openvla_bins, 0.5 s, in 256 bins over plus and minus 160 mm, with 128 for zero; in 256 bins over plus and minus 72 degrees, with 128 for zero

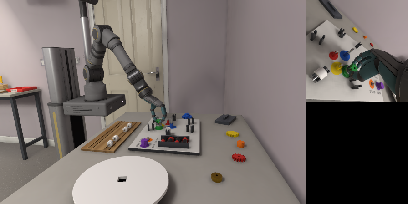R 24 78 847, 5 97 22, 82 8 -57, 21, tips 13 23 104, 21 56 105, 3 58 105. Base. Camera 319, -5 -97 -22

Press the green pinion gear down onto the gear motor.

128 120 126 128 128 129 108 128 124 128 127 132 128 130 132 128 128 128 128
